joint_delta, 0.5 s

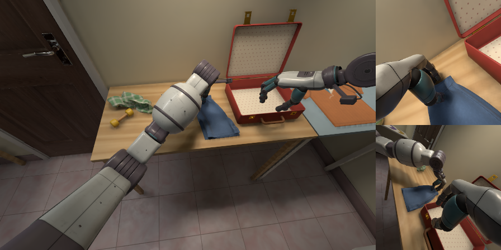R joints 21 78 2 120 95 -48 -22, 591 -372 171, 11 13 -99, 69 70 17, 44, tips 21 26 153, 30 90 155, 6 91 154. L joints 68 -1 -44 83 2 -87 45, 804 -145 22, -1 0 -100, -100 -1 1, 40, tips 21 -28 153, 30 -88 154, 6 -88 154. Torso joints 436. Base. Head -6 54. Camera 209 -7 600, 59 -6 -81, -10 -99 0

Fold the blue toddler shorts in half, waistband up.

R505500496499500499500501t500499500i500500499m500500500 L496501498503497501502490t500495500i500505500m500507500 B500500500
